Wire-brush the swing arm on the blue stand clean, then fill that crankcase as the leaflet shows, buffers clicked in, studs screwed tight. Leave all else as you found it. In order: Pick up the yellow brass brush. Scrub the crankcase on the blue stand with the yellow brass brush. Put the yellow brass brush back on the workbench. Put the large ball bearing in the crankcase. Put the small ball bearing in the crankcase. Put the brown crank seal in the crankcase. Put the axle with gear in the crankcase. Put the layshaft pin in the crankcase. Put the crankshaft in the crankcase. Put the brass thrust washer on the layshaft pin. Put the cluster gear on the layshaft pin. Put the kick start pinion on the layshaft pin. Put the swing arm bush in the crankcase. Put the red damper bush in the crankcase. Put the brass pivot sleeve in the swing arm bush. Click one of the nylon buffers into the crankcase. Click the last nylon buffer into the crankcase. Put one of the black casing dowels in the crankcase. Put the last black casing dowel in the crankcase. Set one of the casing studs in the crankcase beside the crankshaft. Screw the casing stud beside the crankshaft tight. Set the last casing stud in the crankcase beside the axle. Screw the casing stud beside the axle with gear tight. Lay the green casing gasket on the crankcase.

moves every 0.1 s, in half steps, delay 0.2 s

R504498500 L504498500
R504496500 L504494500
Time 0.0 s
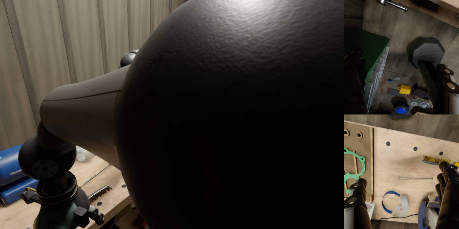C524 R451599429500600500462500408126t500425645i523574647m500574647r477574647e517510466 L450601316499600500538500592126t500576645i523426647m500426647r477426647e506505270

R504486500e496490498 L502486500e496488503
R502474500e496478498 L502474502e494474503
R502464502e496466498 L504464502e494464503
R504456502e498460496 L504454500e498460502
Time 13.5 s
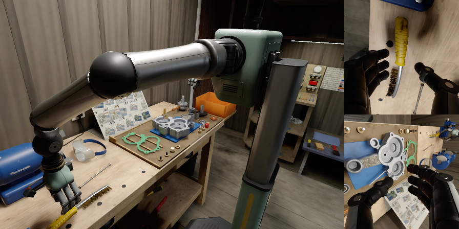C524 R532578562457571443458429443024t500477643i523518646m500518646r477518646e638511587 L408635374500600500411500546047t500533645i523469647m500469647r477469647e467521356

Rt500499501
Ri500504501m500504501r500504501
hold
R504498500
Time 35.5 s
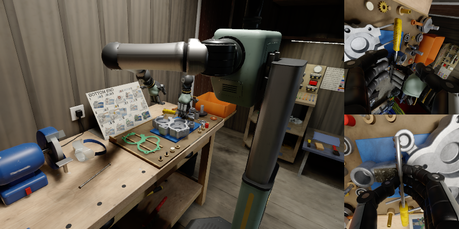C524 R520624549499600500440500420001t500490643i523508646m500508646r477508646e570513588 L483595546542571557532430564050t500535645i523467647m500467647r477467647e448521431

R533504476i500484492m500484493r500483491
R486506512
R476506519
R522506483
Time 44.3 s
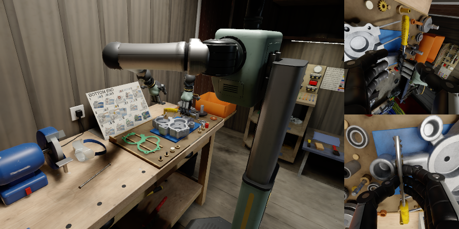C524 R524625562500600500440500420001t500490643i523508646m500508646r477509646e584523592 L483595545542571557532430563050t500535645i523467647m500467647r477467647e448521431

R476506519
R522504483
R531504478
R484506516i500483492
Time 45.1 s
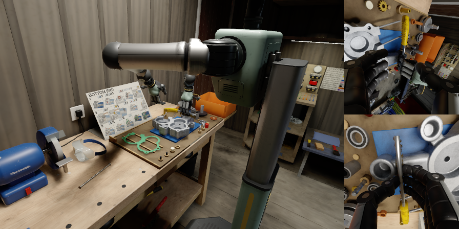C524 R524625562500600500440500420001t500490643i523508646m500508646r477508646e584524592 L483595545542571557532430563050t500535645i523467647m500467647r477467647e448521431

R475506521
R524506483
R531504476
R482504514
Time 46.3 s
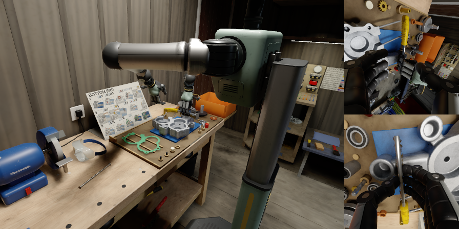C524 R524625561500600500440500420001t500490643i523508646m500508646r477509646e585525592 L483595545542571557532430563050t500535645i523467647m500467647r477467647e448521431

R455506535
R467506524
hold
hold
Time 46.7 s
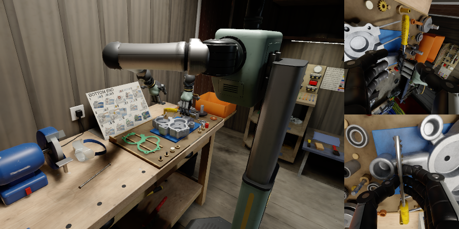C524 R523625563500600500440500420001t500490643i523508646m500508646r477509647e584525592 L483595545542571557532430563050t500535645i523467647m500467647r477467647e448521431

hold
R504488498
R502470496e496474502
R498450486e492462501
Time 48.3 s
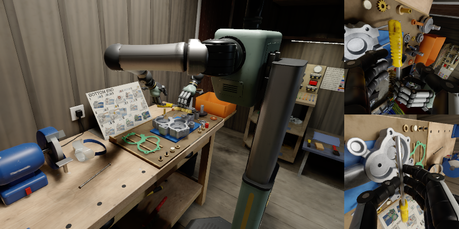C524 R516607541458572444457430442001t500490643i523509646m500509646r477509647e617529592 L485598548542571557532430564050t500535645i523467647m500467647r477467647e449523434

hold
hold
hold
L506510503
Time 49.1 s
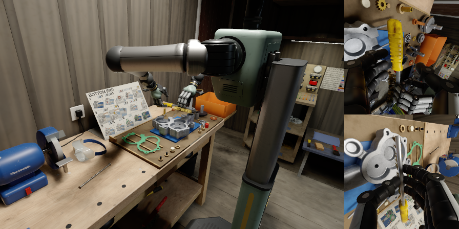C524 R516607541457571444458429443001t500490643i523509646m500509646r477508647e618529592 L486601550542571557532430564050t500535645i523467647m500467647r477467647e449524436

L516526514
L513518512
L511514509
L505506505
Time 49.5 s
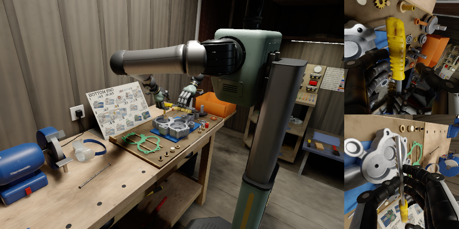C524 R516607541457571444458429443001t500490643i523509646m500509646r477508647e618529592 L490607553542571557532430564050t500535645i523467647m500467647r477467647e451528441

hold
L500498496
hold
Lt500498500i500502500m500502500r500503500
Lt500495500i500505500m500505500r500506500
hold
Lt500495500i500505500m500505500r500506500
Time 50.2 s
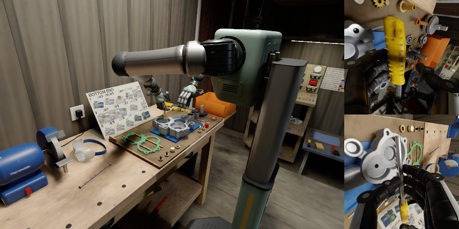C524 R516607541457571444458429443001t500490643i523509646m500509646r477508647e618529592 L491609555542571557532430564049t500535645i523467647m500468647r477468647e452530443

Lt500495500i500505500m500505500r500506500
Lt500495500i500500499m500506500r500506500
Lt500495500i500499500m500505500r500506500
Lt500495500m500506500r500501499
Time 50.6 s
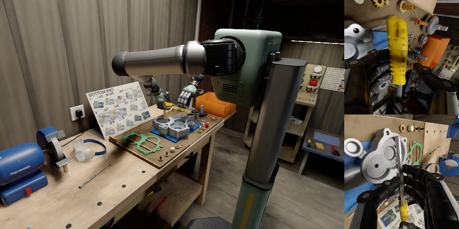C524 R516607541457571444458429443001t500490643i523509647m500509646r477508647e618529592 L491609555542571557532430564039t500529645i523472647m500473647r477475647e452530443

Lt500495500m500501500
Lt500495500
Lt500495500
Lt500495500
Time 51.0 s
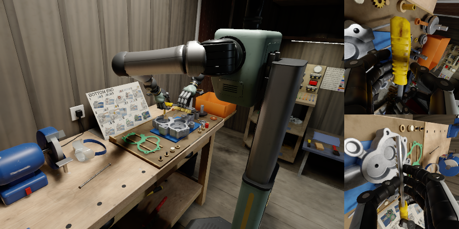C524 R516607541457571444458429443001t500490643i523509647m500509646r477508646e618529592 L491609555542571557532430564029t500524645i523471647m500478647r477477647e452530443

Lt500495500
Lt500495500
Lt500490496i500506498m500508497r500507498
Rt500526485i500482491 Lt500479490i500513497m500515495r500513496
Lt500471483i500518495m500521493r500519494
Li500516496
Lm500521493r500519494
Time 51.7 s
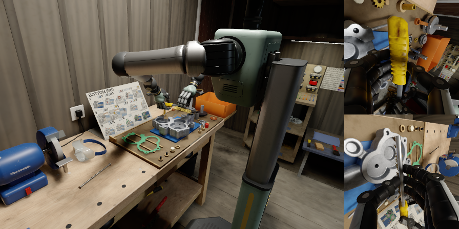C524 R516607541457571444458429443001t500490643i523509647m500509646r477508646e618529592 L491609555542571557532430564022t500517644i523474646m500477647r477477646e452530443

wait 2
Rt500514494i500491496m500492497r500491496
Rt500501500i500499500m500499500r500499500
Rt500499500i500501500m500501500r500501500
hold
Rt500500499i500501499m500501499r500501499
Rt500499499
Rt500495500i500505500m500505500r500505500
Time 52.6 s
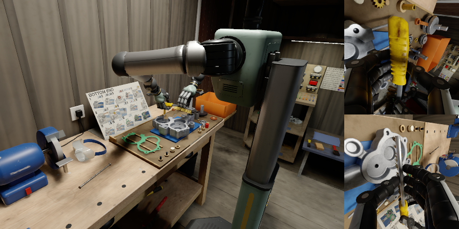C524 R516607541457571444458429443006t500487643i523511647m500511647r477511647e618529592 L491609555542571557532430564021t500516644i523475646m500477647r477477646e452530443

Rt500489501i500510500m500510500r500511500
Rt500485501i500513500m500512500r500513500
Rt500485501i500513500m500513500r500513500
Rr500509500
Rt500495501m500506500
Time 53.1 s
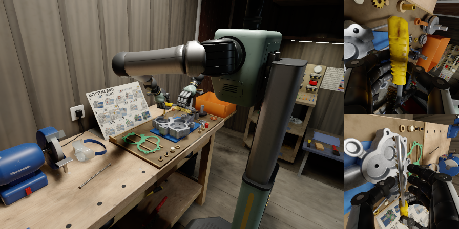C524 R516607541457571444458429443025t500477644i523521647m500520646r477521646e618529592 L491609555542571557532430564021t500516644i523475646m500477647r477477646e452530443

hold
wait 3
R504492502
R509482509
R520470521e522476499
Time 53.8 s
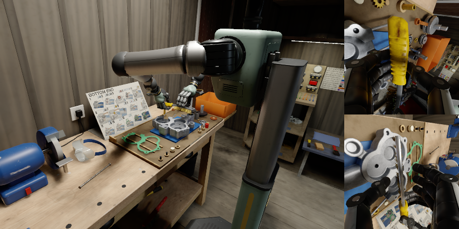C524 R516607541457571444458429443040t500470645i523528647m500528647r477528647e618529592 L491609555542571557532430564021t500516644i523475646m500477647r477477646e452530443

R530460534
R535456545502496500500 L497498488500498500500
R536466551508486501500 L491500473496494500500
R530480548518470502500 L482504451494490499500
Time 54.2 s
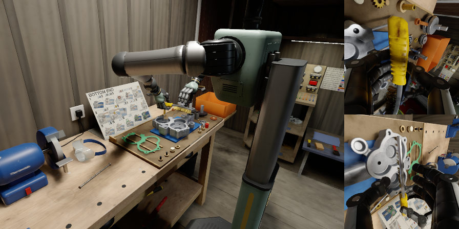C524 R520601546457571444458429443040t500470645i523528647m500528647r477528647e623524592 L491609555542571557532430564021t500516644i523475646m500477647r477477646e452530443

R521488541528452503500 L468506430492484499500
R519494539534442502500 L462510413488480497500e482490433
R524496547536438502500 L459510402486478496500
R531498556538436505500 L458510398486478498500
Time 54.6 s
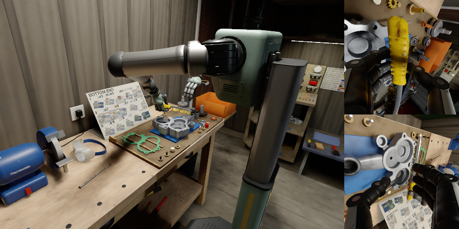C524 R527596557467577445474437427040t500470645i523528647m500528647r477528647e624520592 L487610546538573557527433569021t500516644i523475646m500477647r477477646e449529434

R537498559538438505500 L460510398486478498500
R537498559538438505500e467462504 L462510401486476498500
R537498557538436503500e469448502 L460510398484476498500
R535498557538438503500e478446499 L458510400484478498500
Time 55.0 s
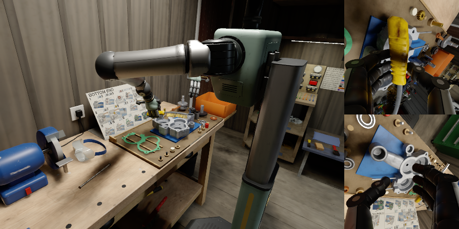C524 R533596569487590457513459410040t500470645i523528647m500528647r477528647e616515594 L477613524530578555513439579021t500516644i523475646m500477647r477477646e446527415

R535498557538438505500e489450495 L458512400486478498500
R534500552534442504500 L460512400486476498500
R531498546530450504500 L460512398484476498500e517488427
R524498535524462503500 L459508402486478498500e518482436
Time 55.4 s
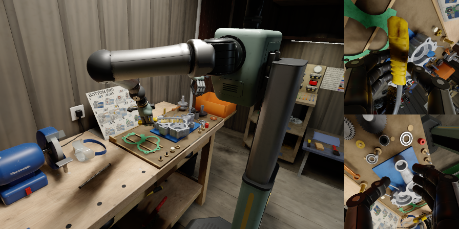C524 R541596582499598480556484418040t500470645i523528647m500528647r477528647e613505593 L468616503521583551498448586021t500516644i523475646m500477647r477477646e448525397

R519500526518472502500 L458512398484476498500
R512500514510484499500 L458512400484476498500
L457510402486476498500
R500500498502498500500 L458512400486478498500
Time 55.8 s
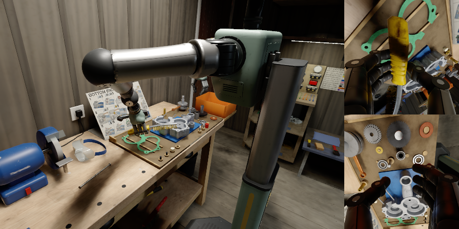C524 R547596592500600499579499439040t500470645i523528647m500528647r477528647e617503592 L457619478513589544478459589021t500516644i523475646m500477647r477477646e454522377

L458512398484476498500
L458512400484476498500
L459512404486478498500
L458512400486476498500
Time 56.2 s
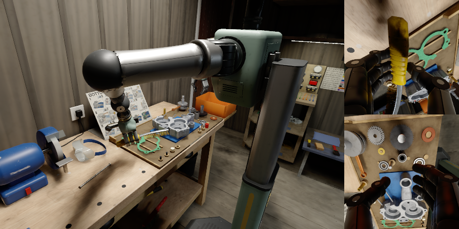C524 R547596592500600500580500440040t500470645i523528647m500528647r477528647e617503592 L448622459507593537464468588021t500516644i523475646m500477647r477477646e459521367

L459510402486476498500t500473485r500519493
L459510404486476498500
L458510400484476498500
L457512402484478498500
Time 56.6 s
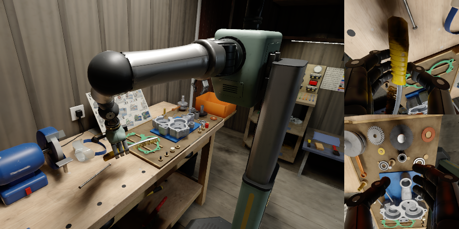C524 R547596592500600500580500440040t500470645i523528647m500528647r477528647e617503592 L439625437503596528448477583021t500516644i523475646m500477647r477477646e466521357

L457512402484476498500
L458512400484476498500
L457510402486476498500
L457510404486476500500
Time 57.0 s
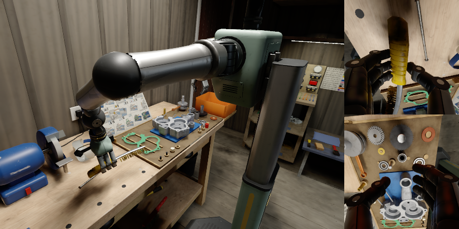C524 R547596592500600500580500440040t500470645i523528647m500528647r477528647e617503592 L429628415501598518434487574021t500516644i523475646m500477647r477477646e470520353

L458510400484476500500
L464510413486478498500
L470508430486480498500e484496512
L478516447490486501500
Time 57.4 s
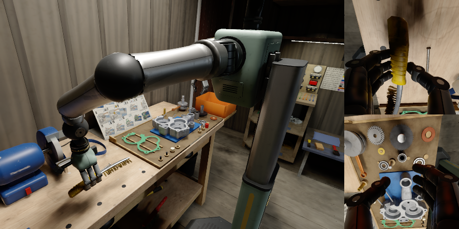C524 R547596592500600500580500440040t500470645i523528647m500528647r477528647e617503592 L419630394500600507421495562021t500516644i523475646m500477647r477477646e472521351

L482528464494492501500
L497542477
L501546494
L502548498
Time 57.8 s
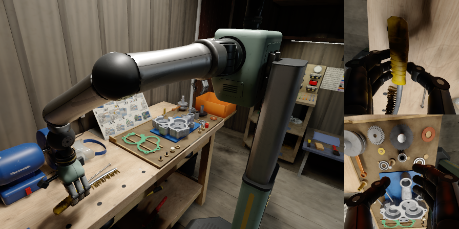C524 R547596592500600500580500440040t500470645i523528647m500528647r477528647e617503592 L414635381500600500415500553021t500516644i523475646m500477647r477477646e469521354

L502540498
L504524500
L504508500
hold
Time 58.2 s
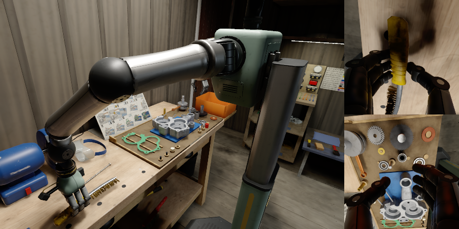C524 R547596592500600500580500440040t500470645i523528647m500528647r477528647e617503592 L413646380500600500415501552021t500516644i523475646m500477647r477477646e465524358

hold
hold
hold
R504500502 L502496502
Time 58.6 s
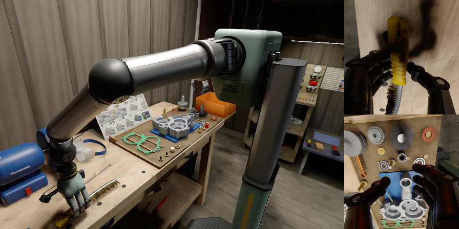C524 R547596592500600500580500440040t500470645i523528647m500528647r477528647e617503592 L413647380500600500415500552021t500516644i523475646m500477647r477477646e465524359

L503496504
hold
hold
hold
L502498500
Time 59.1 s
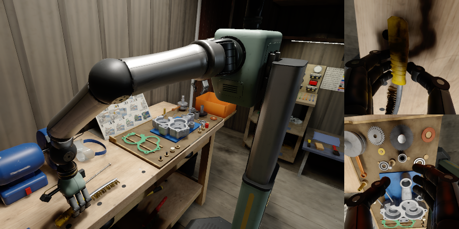C524 R547596592500600500580500440040t500470645i523528647m500528647r477528647e617503592 L414647381500600500415500553021t500516644i523475646m500477647r477477646e465524359

L502504500
L502508500
L502510498
L502508498
L502504500
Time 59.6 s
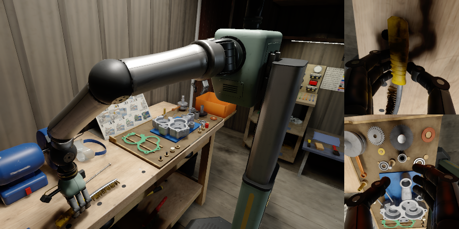C524 R547596592500600500580500440040t500470645i523528647m500528647r477528647e617503592 L413648381500600500415500553021t500516644i523475646m500477647r477477646e464525360

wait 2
Lt500477489i500513497m500517495r500517495
Lt500490496i500506499m500507498r500507498
Lt500501500i500499500m500500501r500499500
Lm500499500
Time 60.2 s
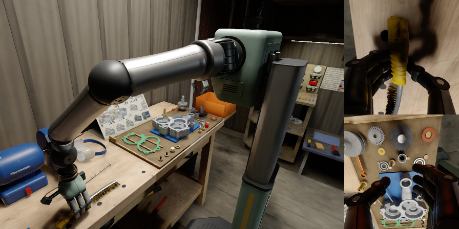C524 R547596592500600500580500440040t500470645i523528647m500528647r477528647e617503592 L413650381500600500415500552022t500516644i523475646m500477647r477477646e464526360

Li500499500m500499500r500499500
Lt500500499i500499500m500499500r500499500
Lt500501500i500498500m500498500r500498500
Lt500507500i500493500m500494500r500494500
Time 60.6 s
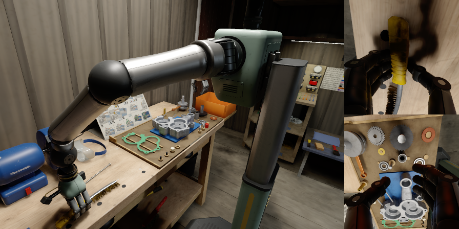C524 R547596592500600500580500440040t500470645i523528647m500528647r477528647e617503592 L413649381500600500415500552026t500519644i523473646m500476647r477475646e464526360

Lt500513500i500493500m500492499r500494500
Lt500511500i500495500
Lt500507500i500499500m500498500r500499500
Li500501500m500501500r500501500
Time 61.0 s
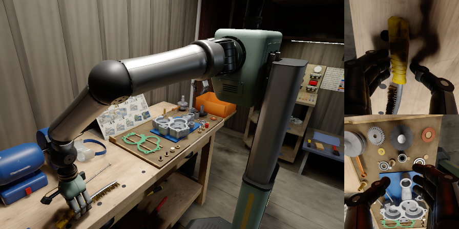C524 R547596592500600500580500440040t500470645i523528647m500528647r477528647e617503592 L413649381500600500415500552042t500528645i523467646m500469646r477470646e464526360

Li500502500m500503500
Li500503500
Li500503500
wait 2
Rt500499500i500503500m500501500r500502501
Rt500490503i500517503m500510503r500516503
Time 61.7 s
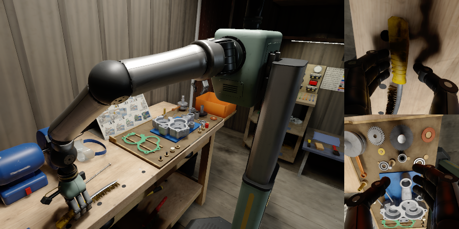C524 R547596592500600500580500440040t500470645i523528647m500528647r477528647e617503592 L413649381500600500415500552042t500531644i523470646m500471646r477471646e464526360

Rt500473504i500540501m500526504r500540501
Rt500462501i500564487m500538501r500556492
Rt500465498i500557481m500536497r500557481
Rt500476496r500538482
Rt500487497i500516488r500518489
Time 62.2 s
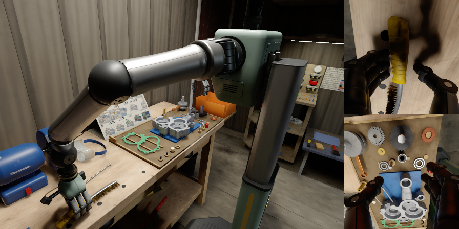C524 R547596592500600500580500440083t500450649i523564649m500551651r477562649e617503592 L413649381500600500415500552042t500531644i523470646m500471646r477471646e464526360

Rt500492498r500509493
Ri500503497
Rt500501499m500498500 L503494504
Rt500506500m500494500 L508484515
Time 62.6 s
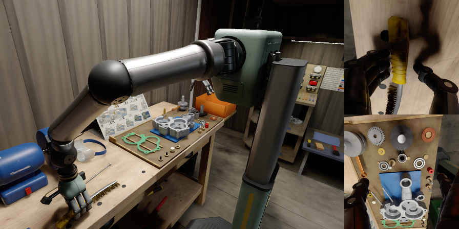C524 R547596592500600500580500440126t500427646i523599632m500573647r477599632e617503592 L413649381500600500415500552042t500531644i523470646m500471646r477471646e464526360

Rt500510500m500491500 L514470532502502500500
Rt500510499m500490499 L520456549
Rt500509499i500503497m500489499 L525446561500502500500
Rt500508499m500489500 L527436574500504500500
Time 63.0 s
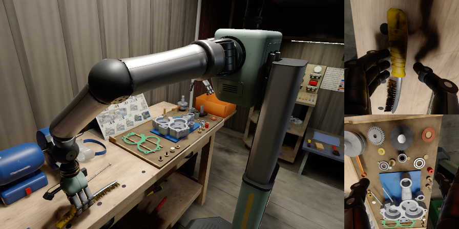C524 R547596592500600500580500440116t500433646i523600632m500566647r477602629e617503592 L415645386500600501415500553042t500531644i523470646m500471646r477471646e466523358

R504504498t500506500m500489500 L531430580
R507518491t500506500m500489500 L529432578498504500500
R512534481500498500500t500507500m500488500 L529432578e482482518
R516552472t500508500m500495500 L531432580500504498500
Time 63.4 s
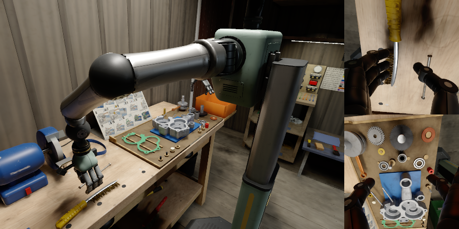C524 R547597592500600500580500440096t500441645i523599632m500554647r477602629e617503592 L420633400500600501416499555042t500531644i523470646m500471646r477471646e466521357

R518568464500496500500t500508499m500495500 L529430580
R519580458500494500500t500509500m500496500 L531432578500504500500
R522586454500494502500t500509500 L531430580500504500500
R522588452500494502500t500503500i500503497m500491499r500499501 L531432580
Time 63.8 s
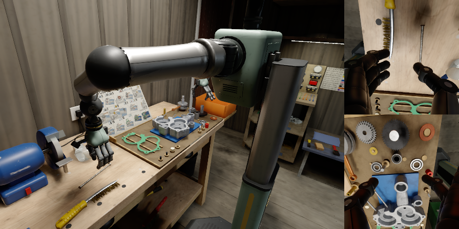C524 R550608586501600500581500441079t500448645i523599633m500545646r477602629e617508593 L426618417500600500418500557042t500531644i523470646m500471646r477471646e463518360

R521582456t500497500i500504497m500499500r500501500 L527434576500502498500e470466549
R519572462500496500500t500499500e488542501 L524440567500504498500e474452549
R516560468500496500500t500503500e496548498 L522450555e480452546
R513542477t500505500 L518466536500502500500e488462535
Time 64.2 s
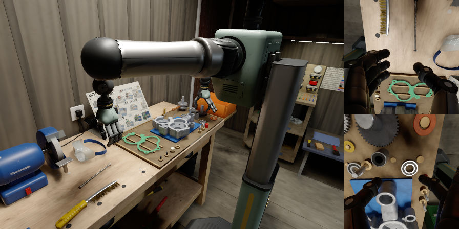C524 R554629576500600500583500445069t500452645i523600632m500539646r477603629e613518594 L433602436500600500419500559042t500531644i523470646m500471646r477471646e457510371

R510524485500498502500 L511478524e491474525
R505508491t500510499i500498501m500484498r500499501
R500500496t500501500i500500499m500501500r500501499 L502498500
Ri500501499m500503500 L500500496
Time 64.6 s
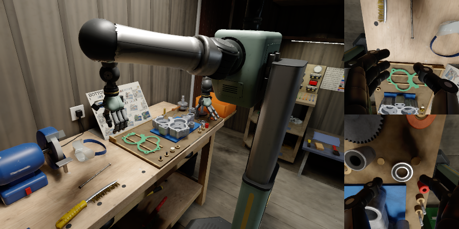C524 R556637572500600500585500447067t500456645i523602629m500541646r477602630e613523594 L436595444500600500420500560042t500531644i523470646m500471646r477471646e455504376

Rt500498500m500508501r500501499
hold
hold
Rr500502498
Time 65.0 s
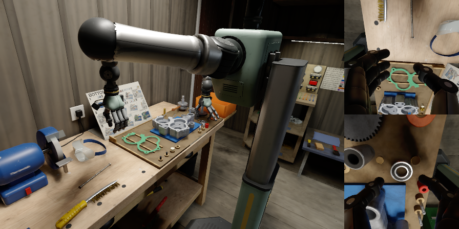C524 R556637571500600500585500447064t500458645i523603629m500540646r477601630e613523594 L436596444500600500420500560042t500531644i523470646m500471646r477471646e455504376

L502500498
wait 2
L502498498
R502500498
R502508498
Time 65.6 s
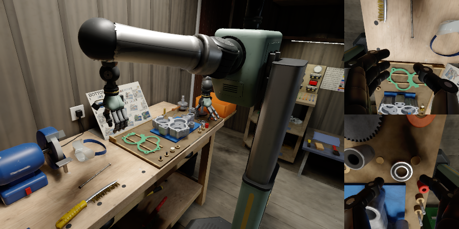C524 R556637571500600500585500447065t500458645i523603629m500541647r477601631e613523594 L436596444500600500420500560042t500531644i523470646m500471646r477471646e455504376

R504520498500500498500
R502526500
R500528500
R502526498
